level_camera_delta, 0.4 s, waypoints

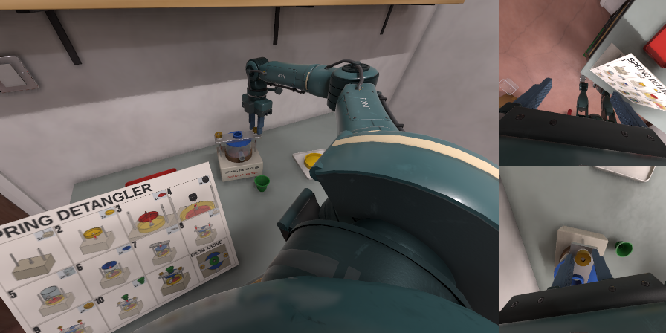R 24 371 639, -1 100 0, 63 0 -77, 34. L -482 166 9, 0 100 0, 63 0 78, 110. Base. Head -51 41. Camera 556, 0 66 75, 100 0 0

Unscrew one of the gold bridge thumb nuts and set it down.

R500500500499603500500 B500500500 E501500
